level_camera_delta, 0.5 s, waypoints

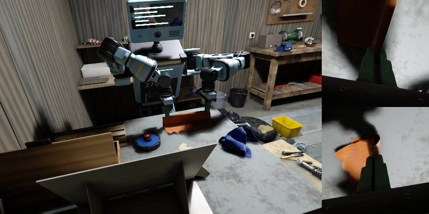R 3 488 938, 1 100 -1, -21 1 98, 2. L 233 489 980, 0 100 1, -20 -1 98, 7. Base. Camera 558, -3 42 91, 100 7 0

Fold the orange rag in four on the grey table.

R491543530500500500498 L493542531500500500497 B500500500
